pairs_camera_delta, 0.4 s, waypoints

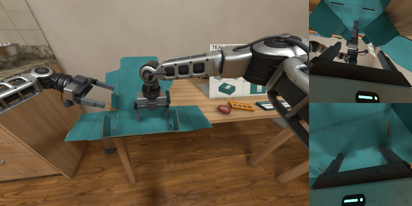R -12 65 464, 0 81 59, 99 -7 9, 109. L -194 -31 418, 93 28 25, -2 -63 78, 110. Base. Head -7 36. Camera 1120, 0 -81 -59

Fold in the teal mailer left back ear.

R: position x=+1 y=+8 z=+6 rotation rx=-0.3 ry=+0.1 rz=-0.2 grip=+1 | L: position x=+14 y=-2 z=+7 rotation rx=-7.2 ry=-1.1 rz=-7.6 | base forward=+0 left=+0 turn_left=+0.0 | head pan=+0.2 tilt=+0.0
